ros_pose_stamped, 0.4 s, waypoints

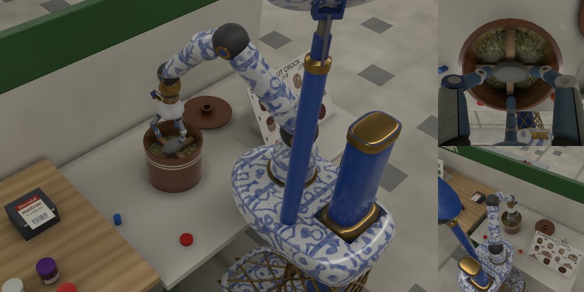R 479 150 196, 1 0 -100, -48 -88 -1, 73, tips 0 -44 146, 38 23 146, -39 23 147. Base. Camera -578 931 1381, 52 -50 -69, -67 -74 2
pose: {position: {x: 0.4790, y: 0.1502, z: 0.1961}, orientation: {x: -0.969, y: 0.247, z: -0.005, w: 0.002}}
gripper: {position: 0.0734}
thumb: {thumb_x: 0.0000, thumb_y: -0.0444, thumb_z: 0.1462}
index: {index_x: 0.0383, index_y: 0.0227, index_z: 0.1462}
middle: {middle_x: -0.0391, middle_y: 0.0226, middle_z: 0.1466}
base: {forward: 0.0000, left: 0.0000, turn_left: 0.000}

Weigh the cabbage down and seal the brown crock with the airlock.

pose: {position: {x: 0.4821, y: 0.1429, z: 0.2076}, orientation: {x: -0.969, y: 0.247, z: -0.012, w: 0.008}}
gripper: {position: 0.0690}
thumb: {thumb_x: 0.0000, thumb_y: -0.0419, thumb_z: 0.1462}
index: {index_x: 0.0348, index_y: 0.0202, index_z: 0.1462}
middle: {middle_x: -0.0356, middle_y: 0.0201, middle_z: 0.1461}
base: {forward: -0.0002, left: 0.0000, turn_left: 0.000}
